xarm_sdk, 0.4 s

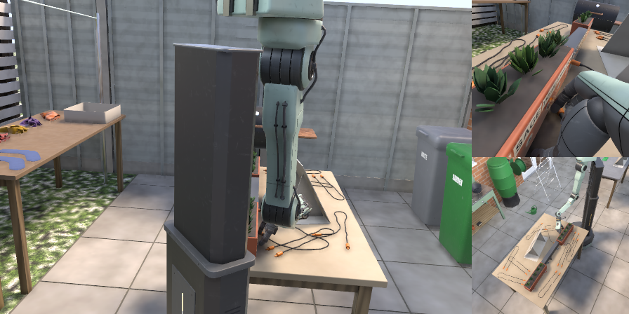R 361 404 23, -38 23 -90, 52 85 0, 45, tips 20 12 147, 19 100 148, 8 52 90, -13 49 80. Base. Camera -527 -732 803, 52 80 -30, 84 -53 5
arm.set_servo_cartesian([361.5, 404.2, 23.1, 179.8, -26.2, 148.9])
arm.set_gripper_position(330)
arm.move_thumb(20.0, 12.3, 147.4)
arm.move_index(19.2, 100.1, 147.9)
arm.move_middle(8.0, 52.2, 89.8)
arm.move_ring(-13.3, 48.7, 79.7)
base.move(0.0, 0.0, 0.0)

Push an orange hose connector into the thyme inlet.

arm.set_servo_cartesian([375.8, 403.2, 18.6, 179.8, -26.1, 148.8])
arm.move_thumb(19.8, 12.0, 146.9)
arm.move_middle(8.0, 52.2, 89.5)
arm.move_ring(-13.3, 48.6, 79.8)
